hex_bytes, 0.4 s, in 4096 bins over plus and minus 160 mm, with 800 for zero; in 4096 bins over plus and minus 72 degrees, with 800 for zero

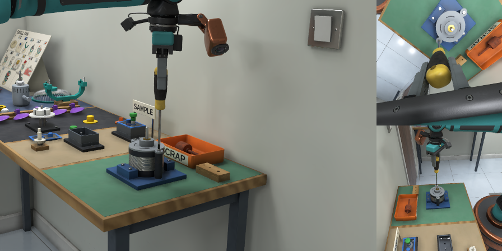R -55 191 1128, 0 100 0, -5 0 100, 33. Camera 442, 1 25 97, 100 -4 0

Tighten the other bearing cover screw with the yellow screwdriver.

7FE7EE8018047FCD2BCA0
